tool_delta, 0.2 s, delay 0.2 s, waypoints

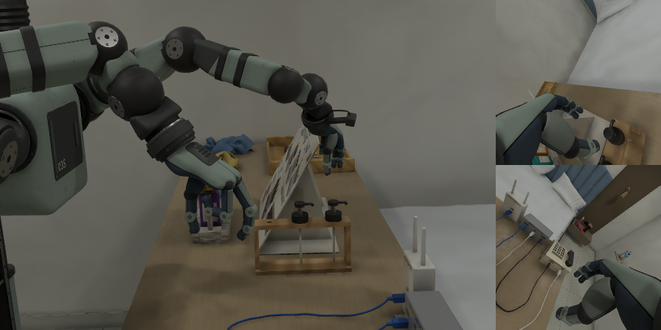R -51 296 806, -1 100 1, 96 1 -30, 55, tips 12 6 104, 20 73 105, 5 73 106, -8 34 56. L 164 371 1357, 0 100 0, -43 0 -90, 49, tips 13 -9 104, 20 -71 106, 5 -70 105, -8 -34 56. Base. Camera 603, -1 26 97, 100 5 0

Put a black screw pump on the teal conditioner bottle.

R499500500501500500501t500501501i500500500m500500500r500500500 L501501547500500501501t500500500i500500500m500500500r500500500 B500500500
